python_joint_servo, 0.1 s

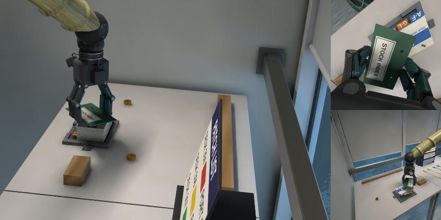R joints 153 33 33 129 -53 -56 113, 545 -162 97, 0 -1 -100, 82 58 0, 79. Torso joints 447. Base. Camera 699 -1526 698, 3 92 -39, 100 -1 6
arm.servo_j([2.671, 0.579, 0.576, 2.256, -0.928, -0.985, 1.968])
arm.gripper.move(0.079)
torso.move(0.447)
base.move(0.000, 0.000, 0.000)

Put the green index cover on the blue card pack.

arm.servo_j([2.688, 0.492, 0.556, 2.244, -0.855, -0.927, 2.221])
arm.gripper.move(0.073)
